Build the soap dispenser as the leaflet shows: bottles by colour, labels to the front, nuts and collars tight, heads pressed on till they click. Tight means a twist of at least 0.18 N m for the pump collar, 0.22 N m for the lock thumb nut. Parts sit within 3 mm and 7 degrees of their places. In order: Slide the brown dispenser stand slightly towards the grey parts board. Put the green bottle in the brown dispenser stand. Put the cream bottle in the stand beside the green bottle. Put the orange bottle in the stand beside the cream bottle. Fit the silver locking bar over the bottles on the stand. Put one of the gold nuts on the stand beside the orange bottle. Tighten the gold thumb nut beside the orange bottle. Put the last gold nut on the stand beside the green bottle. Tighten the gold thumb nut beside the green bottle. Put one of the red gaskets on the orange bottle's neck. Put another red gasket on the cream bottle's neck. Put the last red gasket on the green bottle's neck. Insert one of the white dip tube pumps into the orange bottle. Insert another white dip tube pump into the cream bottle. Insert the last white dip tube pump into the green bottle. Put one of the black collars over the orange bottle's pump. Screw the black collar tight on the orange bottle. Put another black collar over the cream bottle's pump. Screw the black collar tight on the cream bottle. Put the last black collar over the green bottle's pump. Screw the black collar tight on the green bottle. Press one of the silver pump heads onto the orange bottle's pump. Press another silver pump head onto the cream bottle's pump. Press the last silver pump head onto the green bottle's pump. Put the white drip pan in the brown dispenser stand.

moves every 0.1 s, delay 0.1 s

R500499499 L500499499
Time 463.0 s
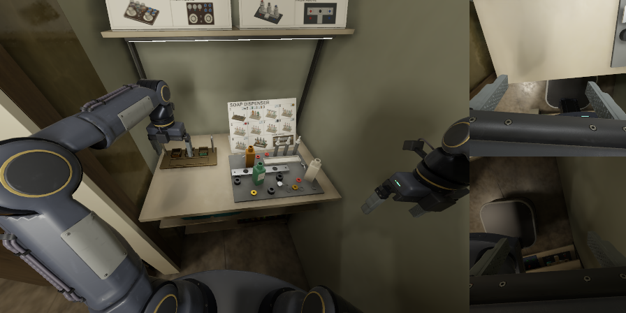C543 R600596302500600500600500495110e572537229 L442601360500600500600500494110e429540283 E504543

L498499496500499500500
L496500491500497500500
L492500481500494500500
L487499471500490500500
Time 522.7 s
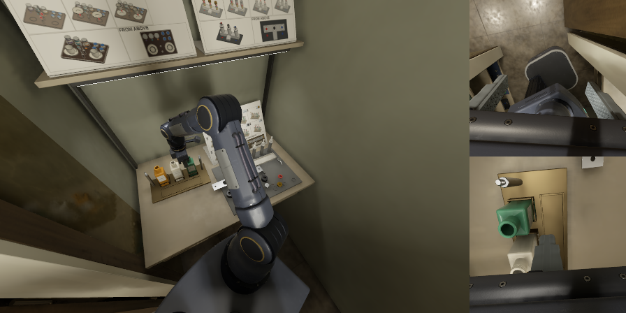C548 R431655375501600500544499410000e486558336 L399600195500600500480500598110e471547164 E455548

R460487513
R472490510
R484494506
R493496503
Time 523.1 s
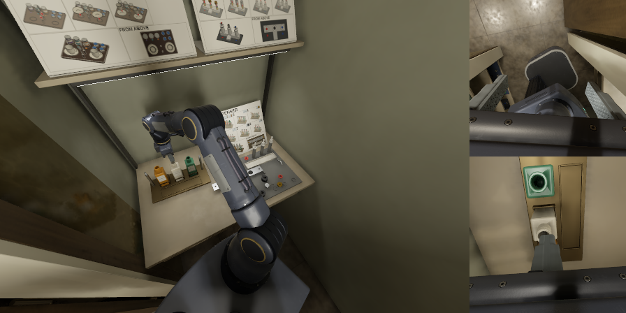C548 R419651378500600500543500410000e479564336 L399600195500600500480500598110e471547164 E455548

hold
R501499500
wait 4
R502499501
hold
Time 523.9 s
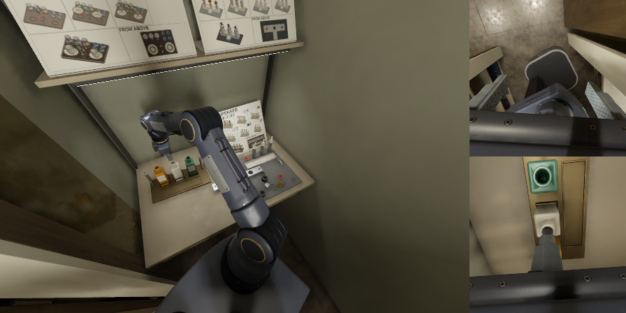C548 R417651379500600500543500410000e477565336 L399600195500600500480500598110e471547164 E455548

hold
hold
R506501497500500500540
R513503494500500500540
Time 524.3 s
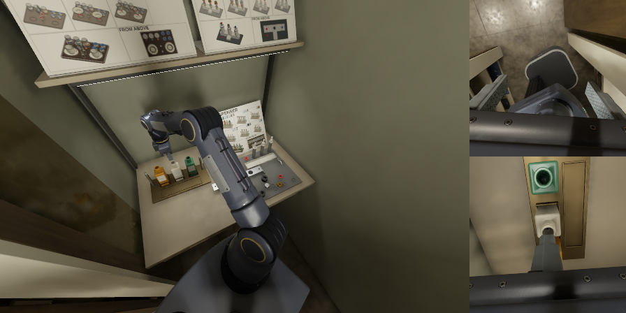C548 R418651379500600500543500410000e478565336 L399600195500600500480500598110e471547164 E455548

R525506489500500500540
R536509485500500500540
R549513483500500500540
R556515484500500500540e536479498
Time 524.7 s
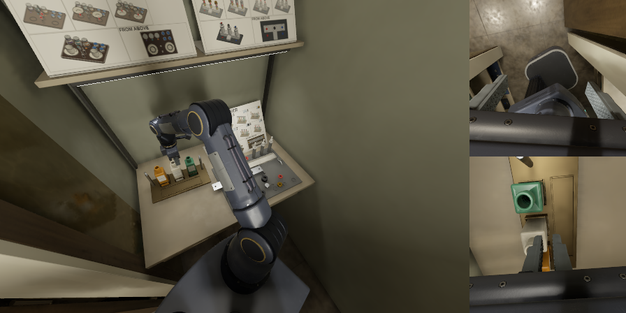C548 R429654375500600501543500410021e484559335 L399600195500600500480500598110e471547164 E455548

R563517488499499500538
R563516494
R565517499
R564516502
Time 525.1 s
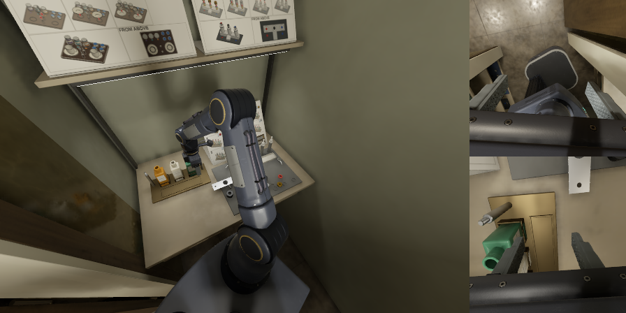C548 R454661371500600500544500410066e498552335 L399600195500600500480500598110e470547164 E455548

R564517505
R565517507
R562516507
R563516507
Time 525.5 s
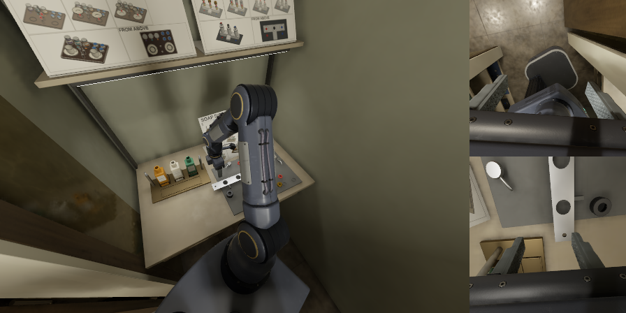C548 R480668374500600500544500410066e510550336 L399600195500600500480500598110e470547164 E455548

R554514506500499500500
R545512505
R531508504
R519505502
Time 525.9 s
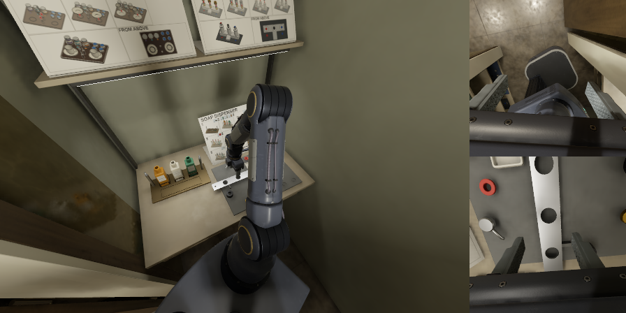C548 R500674377500600500545500411066e520551338 L399600195500600500480500598110e470547164 E455548

R509502501
hold
hold
hold
hold
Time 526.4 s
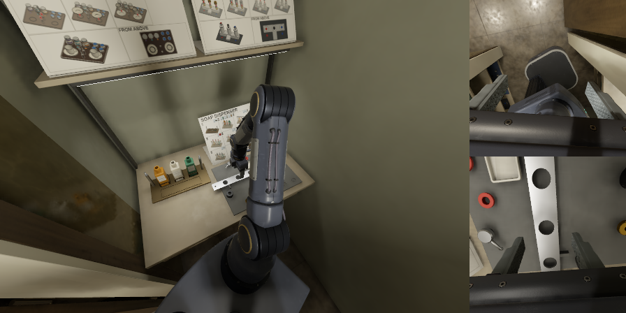C548 R504675378500600500545500411066e522551339 L399600195500600500480500598110e470547164 E455548

hold
R499499499
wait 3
R501507500
R501515501
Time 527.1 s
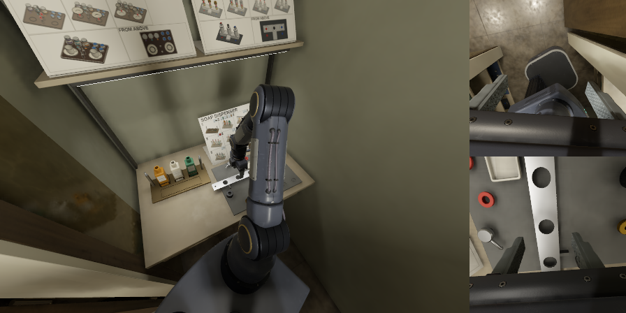C548 R503675378500600500545500411066e522551339 L399600195500600500480500598110e470547164 E455548

R501525501
R500530501501500500500e495519519
R501527500
R500516500
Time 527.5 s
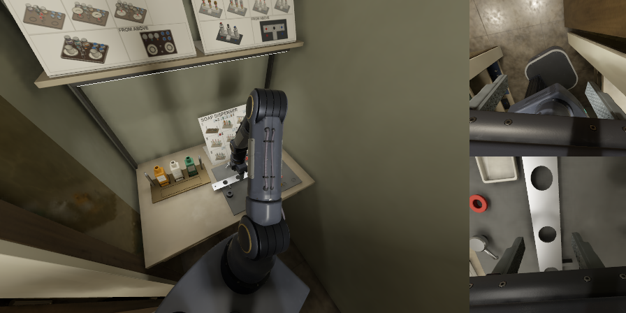C548 R504684378500600500545500411066e520557345 L399600195500600500480500598110e470547164 E455548

R500507499
hold
hold
R500499499500500500460
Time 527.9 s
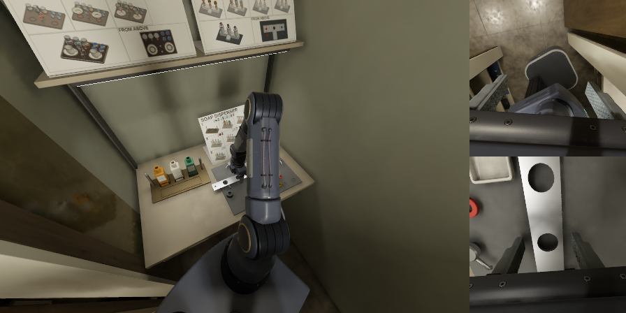C548 R504689378500600500545500411066e519560347 L399600195500600500480500598110e470547164 E455548

R500499499500500500460
R501499500500500500460
hold
R500500500500500500460
R500500499500500500460
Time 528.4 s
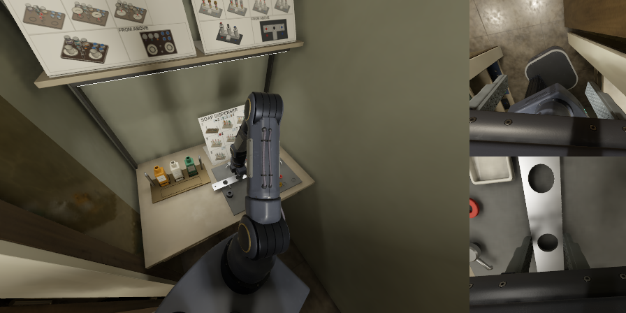C548 R504689378500600500545500411042e519560347 L399600195500600500480500598110e470547164 E455548

R500500499500500500490
R500500499500500500490
R500500499500500500490
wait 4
R500494499
R499487499
R494476499
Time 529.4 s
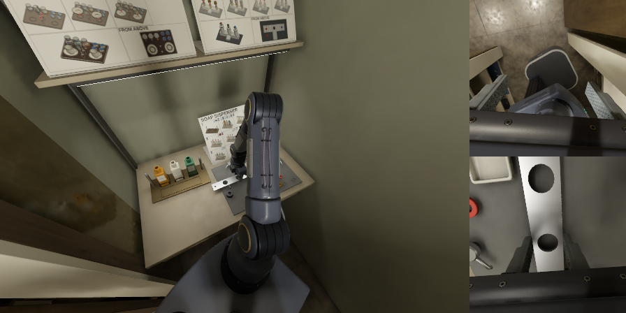C548 R504688378500600500545500411042e519560347 L399600195500600500480500598110e470547164 E455548

R485467498
R469464495
R455467493
R445472492
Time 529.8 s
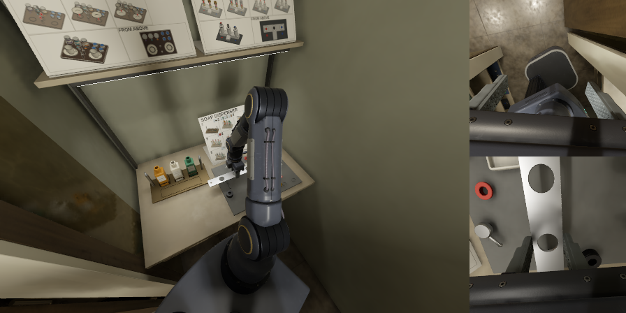C548 R497677377500600500545500411042e518553340 L399600195500600500480500598110e470547164 E455548

R442476492
R441480492500501500500
R439481492e475501496
R439482493
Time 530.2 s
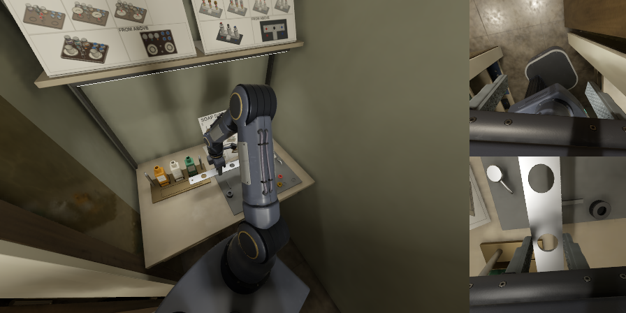C548 R474667374500600500544500410042e509549335 L399600195500600500480500598110e470547164 E455548

R439482495
R438482499
R439482502
R441482508500501501500
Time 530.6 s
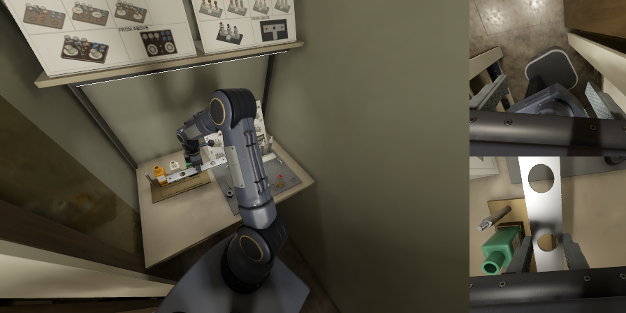C548 R446659372501600500544500410042e493553334 L399600195500600500480500598110e470547164 E455548

R444483513
R451485516
R461488515
R474492511
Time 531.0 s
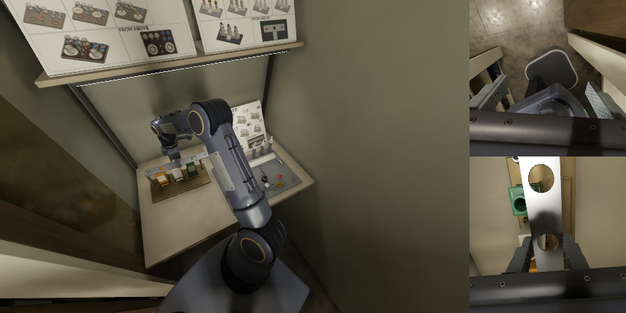C548 R424653376501600500543500410042e481562336 L399600195500600500480500598110e471547164 E455548

R483494507
hold
R499498501
hold
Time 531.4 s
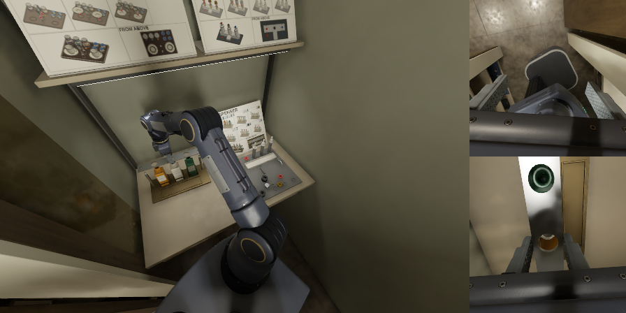C548 R418651379500600500543500410042e477565336 L399600195500600500480500598110e471547164 E455548

hold
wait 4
R502502500
R503507500
R503512500
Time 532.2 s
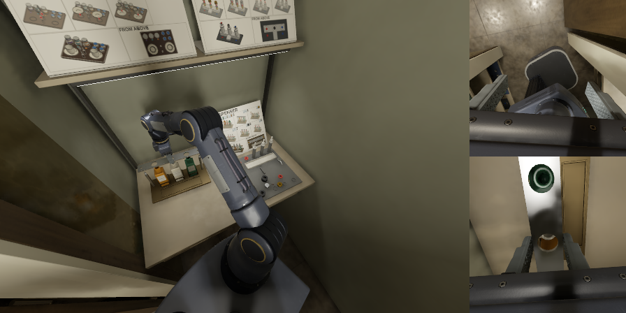C548 R418652379500600500543500410042e477565336 L399600195500600500480500598110e471547164 E455548

R502513500
R501511500
R501508499
R501505499
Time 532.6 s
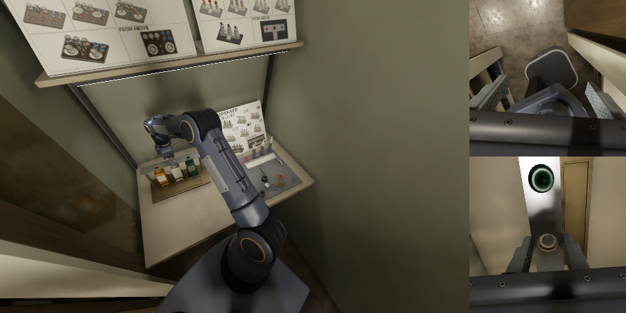C548 R418657379500600500543500410042e477567337 L399600195500600500480500598110e471547164 E455548

R501503499
R501501500
hold
R501499500
hold
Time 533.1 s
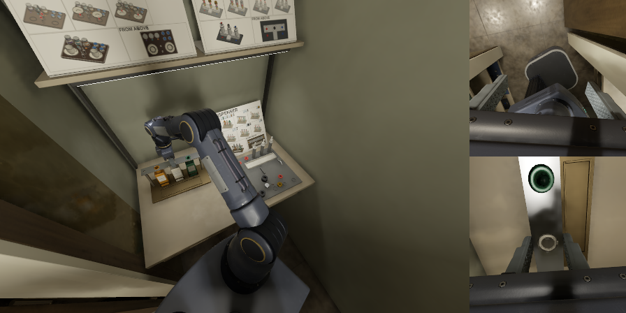C548 R418658379500600500543500410042e476568337 L399600195500600500480500598110e471547164 E455548

hold
R501503499
R501507499
R501511500
R501512500
R501510500
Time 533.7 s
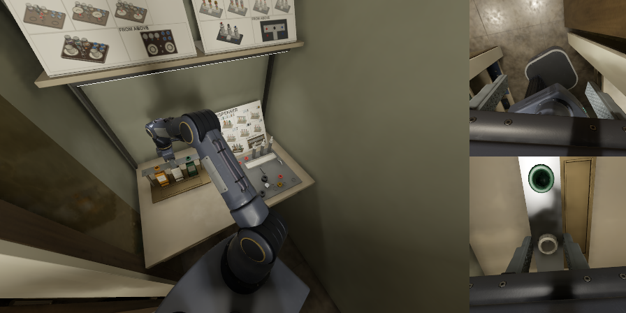C548 R418661379500600500543500410042e476569338 L399600195500600500480500598110e471547164 E455548

R501506499
R501502500
hold
hold
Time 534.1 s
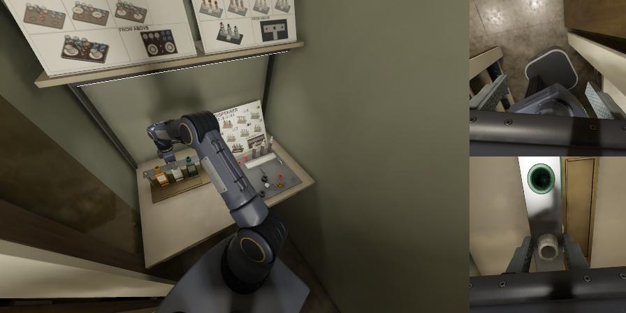C548 R418664380500600500543500410042e475570338 L399600195500600500480500598110e471547164 E455548

R501501499500500500514
R501501499500500500513
hold
hold
hold
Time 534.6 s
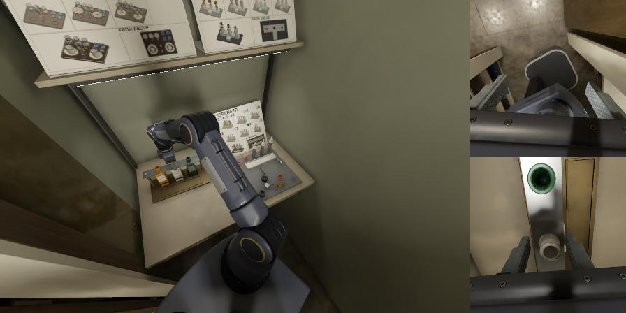C548 R418664380500600500543500410056e475570338 L399600195500600500480500598110e471547164 E455548

hold
R501498500
R501493500e504499502
R502486499500500500496
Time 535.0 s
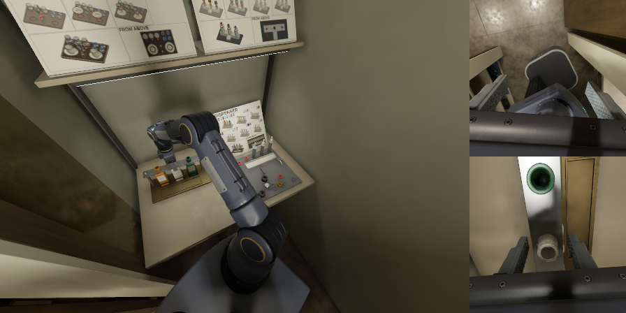C548 R418664379500600500543500410055e475570338 L399600195500600500480500598110e471547164 E455548

R508477494500499500500
R516474487500496500500
R530482476500493500500
R542495467500491500500
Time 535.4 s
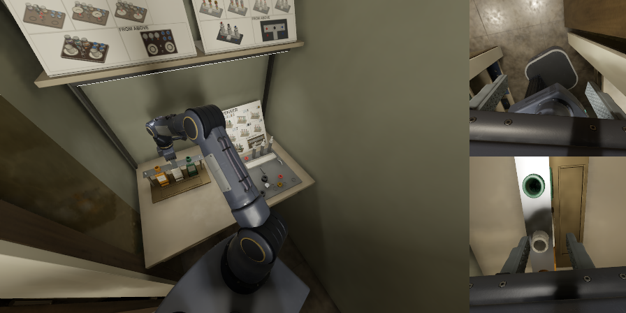C548 R424655375500600501548501412051e483561336 L399600195500600500480500598110e471547164 E455548

R551507464499489500500
R554512467499488500500
R558515471500488500500
R560515474500488499500
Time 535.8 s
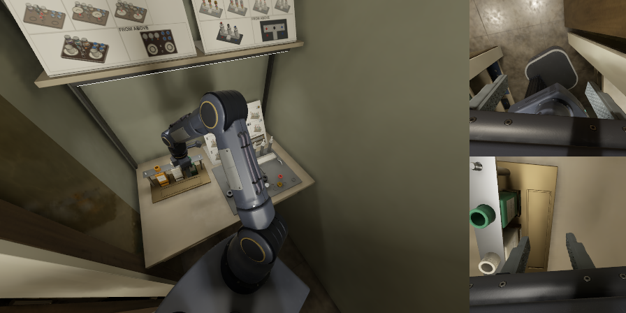C548 R446660362499600501561501421051e497550331 L399600195500600500480500598110e470547164 E455548

R560515477499488499500
R561515479499488500500e535490497
R561515482500488500500e534492497
R563515483500488500500
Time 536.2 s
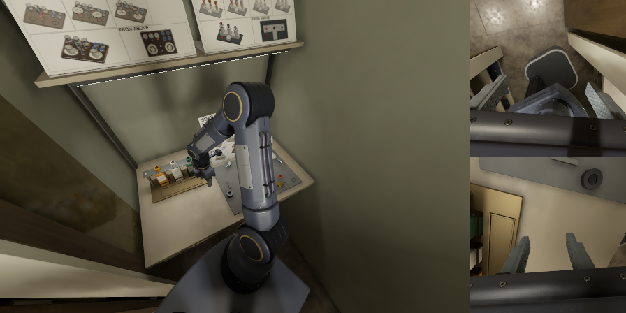C548 R468665354500600500572500431051e507546330 L399600195500600500480500598110e470547164 E455548

R562515484500488499500
R563515484500488499500
R562515484500488500500
R561515485500489500500
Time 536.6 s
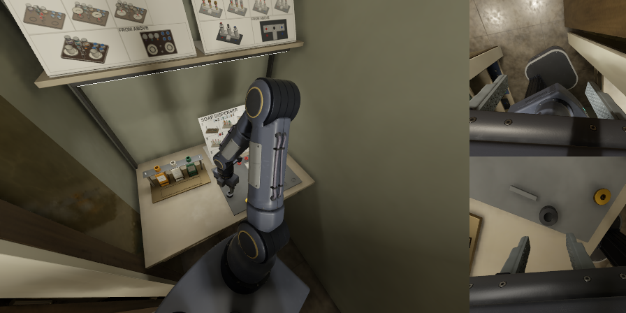C548 R493672349500600500583500445051e519543328 L399600195500600500480500598110e470547164 E455548

R554513487500490500500
R545511489500492499500
R531507492500494499500
R520504495500496499500
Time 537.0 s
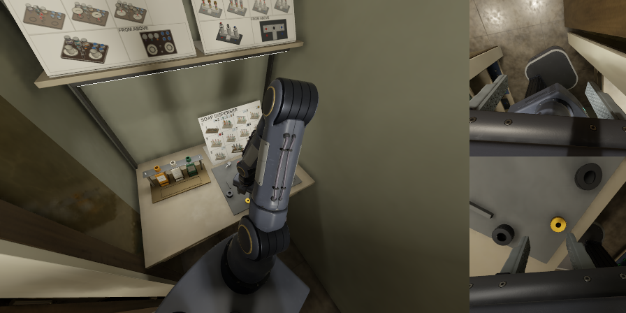C548 R513677344500600500590500456051e528543327 L399600195500600500480500598110e470547164 E455548

R509501498
R503500499
hold
R500500500
R500501500
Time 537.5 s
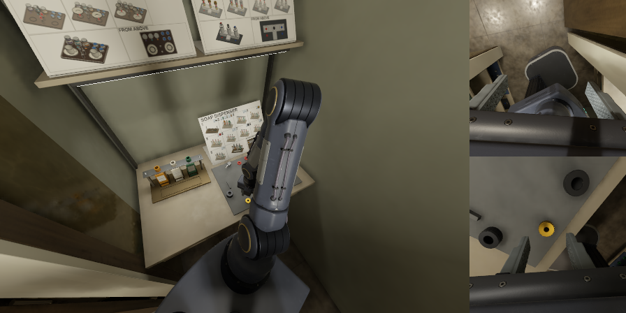C548 R517678343500600501591500458051e530544327 L399600195500600500480500598110e470547164 E455548

R500506500499500500500
R499513501
R499522501
R499528500
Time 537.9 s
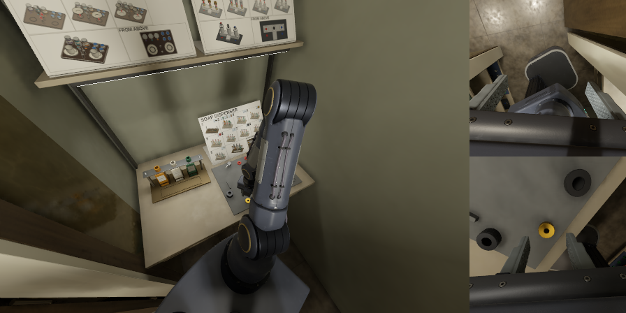C548 R517681343500600500591500458051e528546331 L399600195500600500480500598110e470547164 E455548

R500525500
R500516500
R500507500
hold
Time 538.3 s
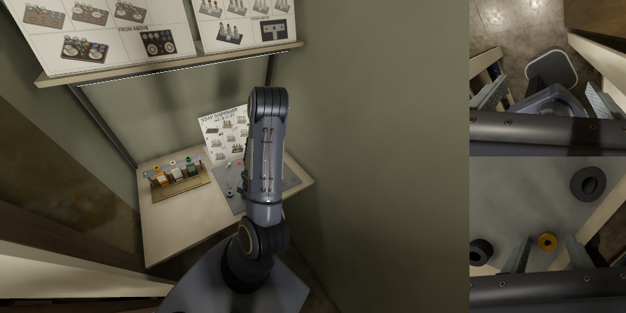C548 R517691343500600499591499458051e519554341 L399600195500600500480500598110e470547164 E455548

hold
R500499499500500501460
R500499499500500501460
R501499499500500500460
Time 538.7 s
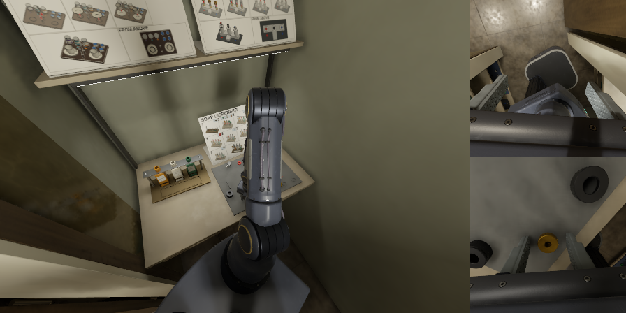C548 R516691343500600500591500458051e519554342 L399600195500600500480500598110e470547164 E455548

R500500500
R500500500500500500460
R500500500500500500471
hold
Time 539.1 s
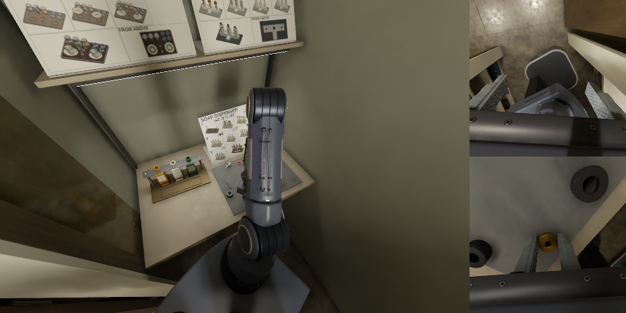C548 R516691343500600499591500458027e519554342 L399600195500600500480500598110e470547164 E455548

hold
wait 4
R499500499
hold
hold
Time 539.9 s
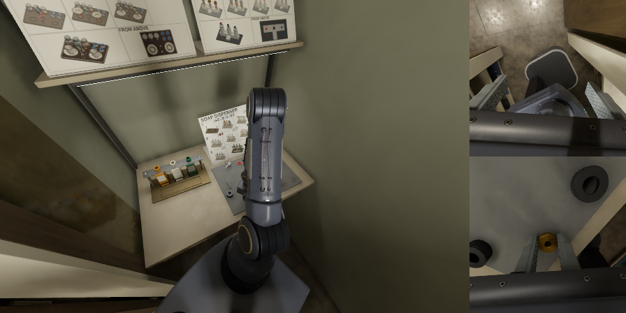C548 R516691343500600499591500458027e519554342 L399600195500600500480500598110e470547164 E455548

hold
R500495500
R499490500500499500500
R494487501500494500500
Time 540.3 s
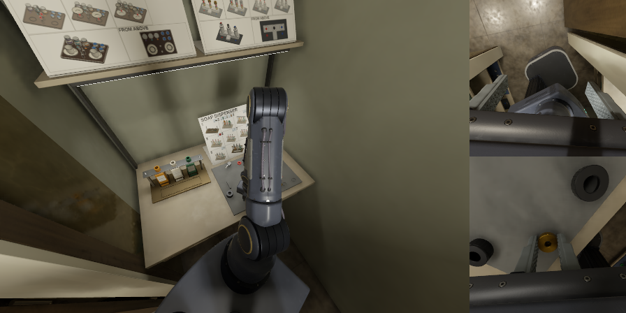C548 R516689343500600500591500459027e519553341 L399600195500600500480500598110e470547164 E455548

R487486502500487500500
R477485504500478500500
R468485505500470500500e505493491
R462485506500465501500e504496495
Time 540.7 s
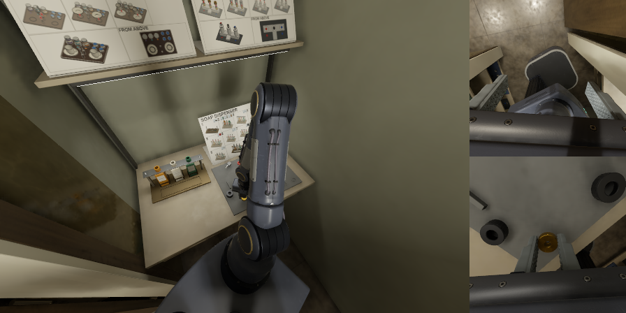C548 R509684344500600500598500480027e522549336 L399600195500600500480500598110e470547164 E455548

R459485508500461501500e502499498
R458486507500460501500e498501501
R458487507500460500500e496504504
R458488507500460500500
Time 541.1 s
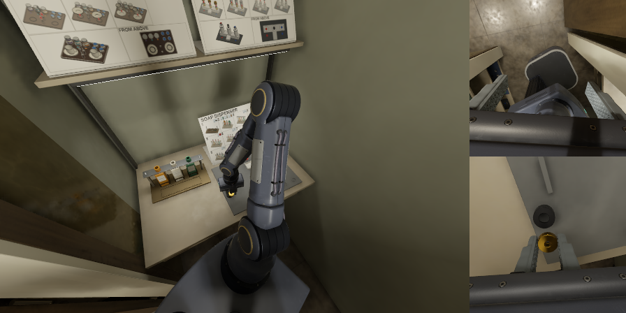C548 R493678347500600500594500534027e523548335 L399600195500600500480500598110e470547164 E455548

R458488508500460500500
R459488507500461501500
R458488507500460501500
R458488507500460501500
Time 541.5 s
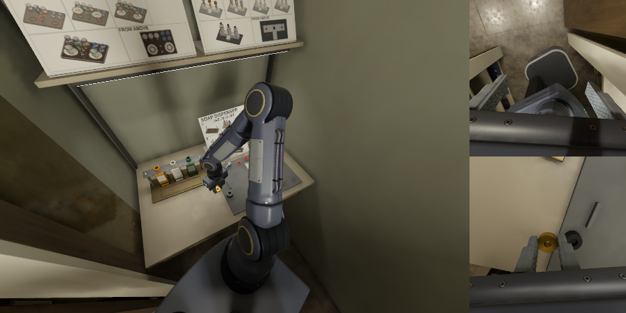C548 R476673350500600500561500579027e520550338 L399600195500600500480500598110e470547164 E455548

R458488507500460500500
R459488507500460500500
R458488507500460500500
R459488507500461501500
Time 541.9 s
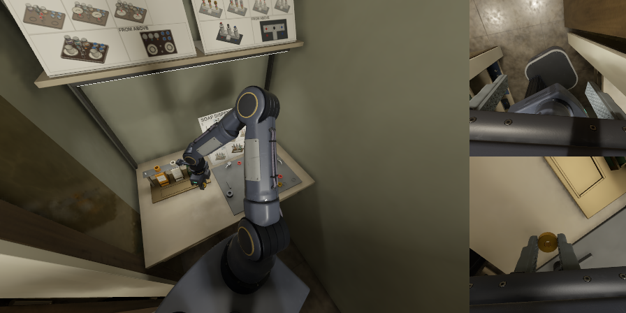C548 R458668353501600500509500600027e514555342 L399600195500600500480500598110e470547164 E455548

R458488507500460501500
R458488507500459501500e482520514
R458488507500460501500e480521513
R459487508500460501500e478521511
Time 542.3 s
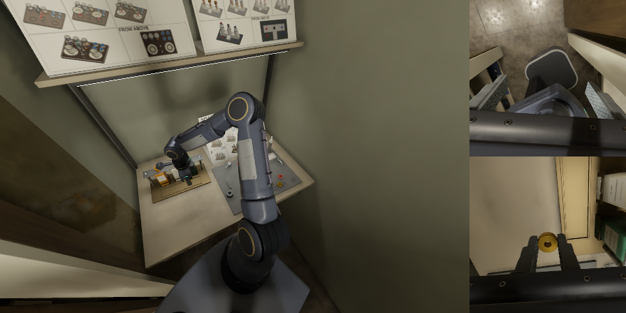C548 R439663356500600500448501585027e505564349 L399600195500600500480500598110e470547164 E455548

R458487507501460501500e475520509
R459488507501460501500
R458488506501460501500
R459488507500460500500
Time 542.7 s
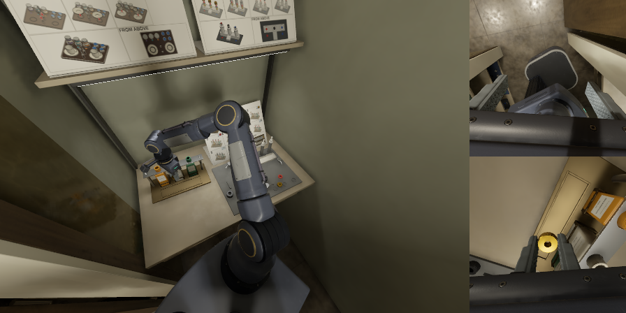C548 R424659358500600500414500550027e498570351 L399600195500600500480500598110e471547164 E455548

R459487507500460500500
R458487507500459501500
R459488506501460502500
R459488506501460501500
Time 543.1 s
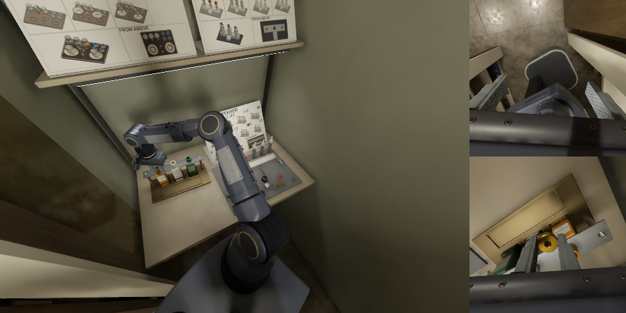C548 R406654361500600500400500495027e484579351 L399600195500600500480500598110e471547164 E455548

R460488507501462501500
R463489506500465501500
R470491505500470501500
R480493504501479501500
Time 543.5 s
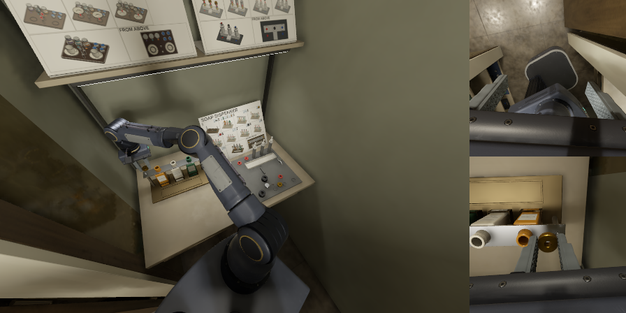C548 R391650363500600499415499447027e468588344 L399600195500600500480500598110e471547164 E455548

R488495502501487501500
R495497502
R499499500500498500500
hold
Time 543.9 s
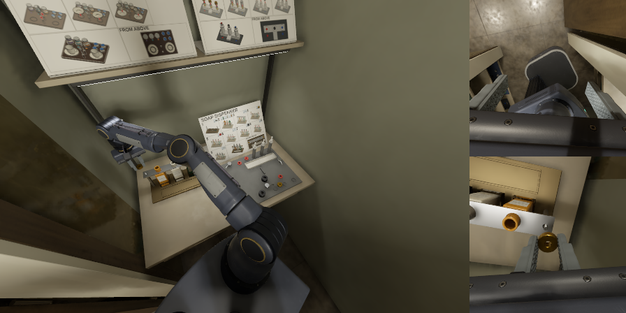C548 R386648364499600500425499434027e460593338 L399600195500600500480500598110e471547164 E455548

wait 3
R502499500
R503498500
hold
hold
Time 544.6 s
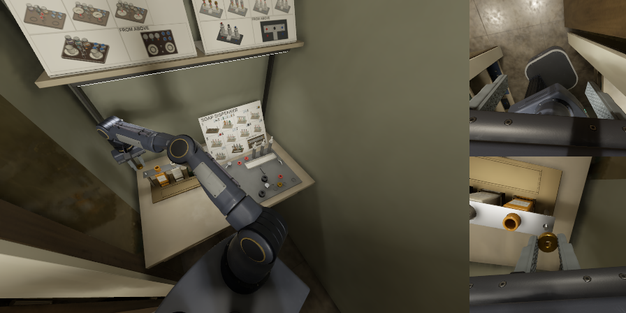C548 R386648364499600500425500434027e460592338 L399600195500600500480500598110e471547164 E455548

hold
R502505500
R502512500
R503520500500501500500
